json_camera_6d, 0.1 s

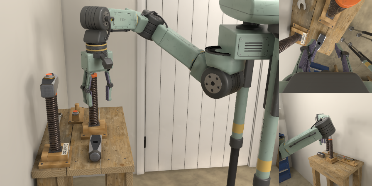R -130 13 1059, -1 94 34, 85 -17 50, 58. Base. Camera 536, 0 -94 -33
{"arm": {"position": [-0.130, 0.013, 1.059], "rotation": [-0.529, -0.289, 0.798, 0.849, -0.174, 0.499], "gripper": 0.058}, "base": [0.000, 0.000, 0.000]}

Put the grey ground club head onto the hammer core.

{"arm": {"position": [-0.133, 0.058, 1.044], "rotation": [-0.300, -0.317, 0.900, 0.954, -0.093, 0.285], "gripper": 0.058}, "base": [0.000, 0.000, 0.000]}
